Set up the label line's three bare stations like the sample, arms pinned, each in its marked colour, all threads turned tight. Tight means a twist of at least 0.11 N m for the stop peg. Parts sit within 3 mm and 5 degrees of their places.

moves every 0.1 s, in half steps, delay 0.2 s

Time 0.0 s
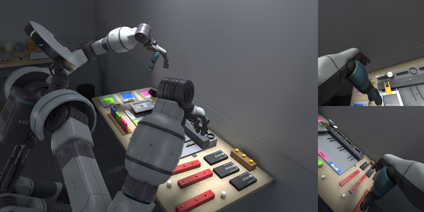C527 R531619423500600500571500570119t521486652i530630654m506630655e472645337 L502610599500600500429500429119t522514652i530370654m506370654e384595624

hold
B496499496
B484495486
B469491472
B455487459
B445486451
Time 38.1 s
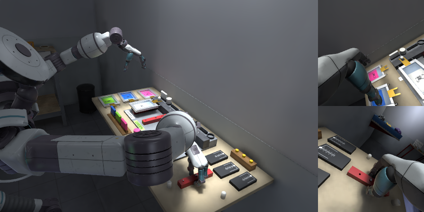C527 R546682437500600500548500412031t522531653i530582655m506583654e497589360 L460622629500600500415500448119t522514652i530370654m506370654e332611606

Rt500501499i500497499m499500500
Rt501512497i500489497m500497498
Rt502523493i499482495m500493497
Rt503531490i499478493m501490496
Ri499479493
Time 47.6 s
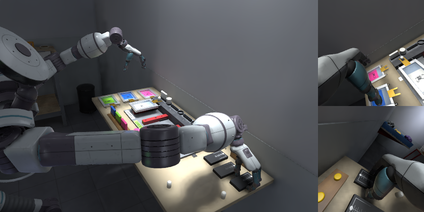C527 R601683436500600500551500414053t521522653i530595654m506596654e504599385 L460622629500600500415500448119t522514652i530370654m506370654e332611606

R485450516
R465438536
R445438559e492462507
R433450572e492460517
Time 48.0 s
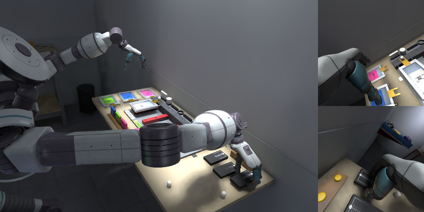C527 R600678437500600500551501414052t522523653i530595654m506595654e504597384 L460622629500600500415500448119t522514652i530370654m506370654e332611606

R425462581
R424470583
R421478583e496478535
R421480583e497478543
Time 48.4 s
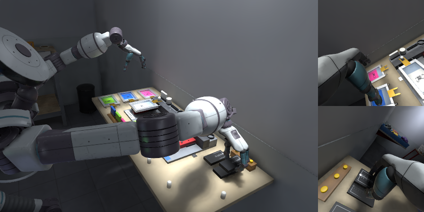C527 R588667451501600501551500414052t522523653i530595654m506595654e502589386 L460622629500600500415500448119t522514652i530370654m506370654e332611606

R420482585e496480545
R420484585e498488549
R420486585e496486552
R420486585e494488554
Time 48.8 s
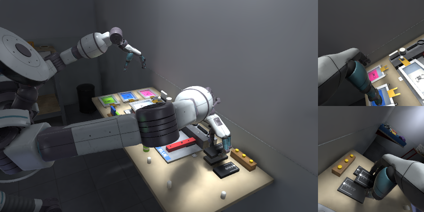C527 R572663467501600500551500414052t522523653i530595654m506595654e501585393 L460622629500600500415500448119t522514652i530370654m506370654e332611606

R420488585e494488558
R420488585e491488561
R420490585e490490566
R421492583e489494567
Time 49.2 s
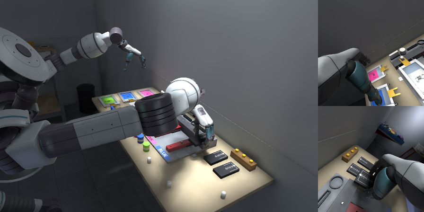C527 R556660484500600500551500414052t522523653i530595654m506595654e500583404 L460622629500600500415500448119t522514652i530370654m506370654e332612606

R420490585e485490569
R420492585e475474579
R420494585e470470583
R420492585e471482581
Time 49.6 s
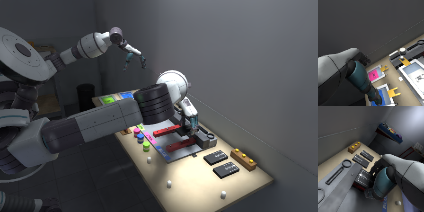C527 R540658501500600500551500414052t522523653i530595654m506595654e498581417 L460622629500600500415500448119t522514652i530370654m506370654e332611606

R421494583500502500500e473496578
R423498582e473504578
R421502583t501523495e471506578
R420504585e466508577
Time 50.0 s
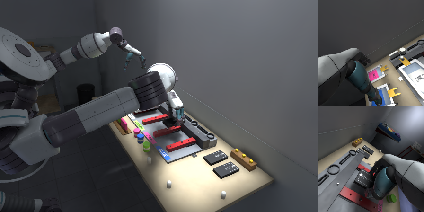C527 R524657519500600500551500414052t522523653i530595654m506595654e492577433 L460622629500600500415500448119t522514652i530370654m506370654e332612606

R420506585e464512581
R421512583e462516579
R424522580e459520580
R429536574e463536578
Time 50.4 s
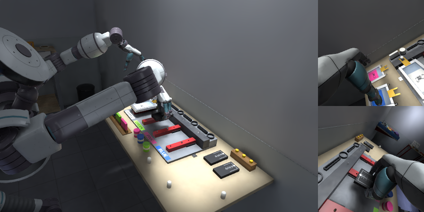C527 R508658536500600500550500414052t521523653i530595654m506595654e486578450 L460622629500600500415500448119t522514652i530370654m506370654e333612606

R445546559e480556555
R469550534e501566528
R492540511e510552510
R500520500e507524500
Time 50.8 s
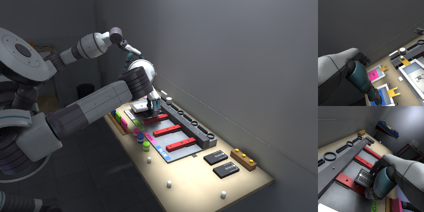C527 R494664551500600500550500414052t521523653i530595654m506595654e479586465 L460622629500600500415500448119t522514652i530370654m506370654e333612606

Re503506500
hold
hold
hold
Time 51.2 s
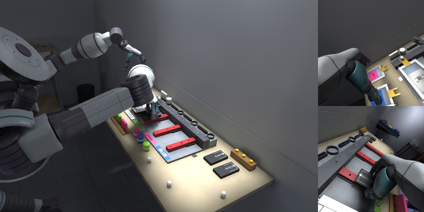C527 R493670552500600500550500414052t521523653i530595654m506595654e480592466 L460622629500600500415500448119t522514652i530370654m506370654e332612606

R500500500
hold
hold
hold
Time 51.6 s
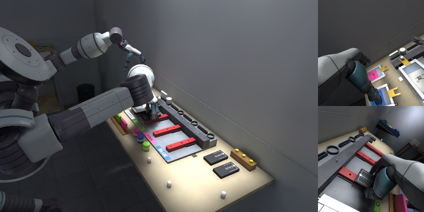C527 R492670552500600500551500414052t521523653i530595654m506595654e480592466 L460622629500600500415500448119t522514652i530370654m506370654e332611606

R502504501e503514502
R502508504e503518502
R503512502499500502500e504524505
R502510504e503522502
R500514500e505524504
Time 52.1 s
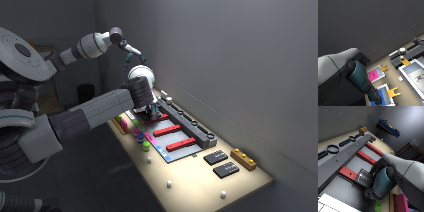C527 R493671553500600500551500414052t521523653i530595654m506595654e480594466 L460622629500600500415500448119t522514652i530370654m506370654e332612606

R502512501e502516504
R502508501
R500508500
R498506499
